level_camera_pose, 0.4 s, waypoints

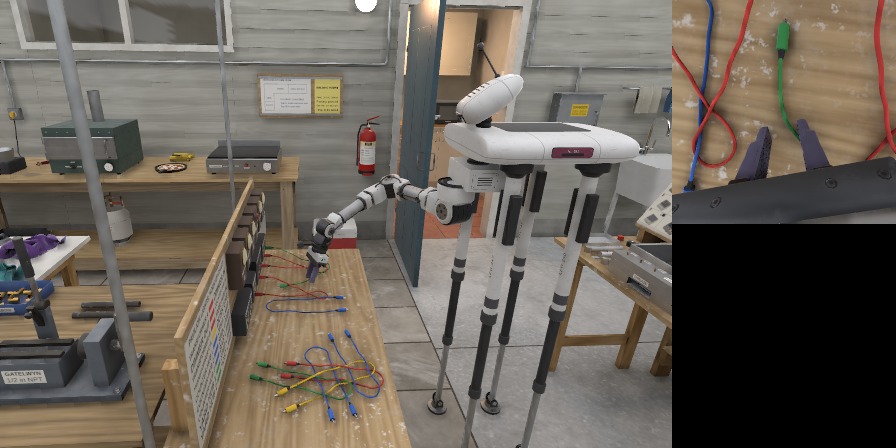R -96 856 1518, -28 95 -14, -42 1 91, 32. Base. Camera 889, 0 37 93, 100 -1 0
R476714629472595486458501591032 B500500500

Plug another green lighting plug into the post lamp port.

R466700630447583486476501597032
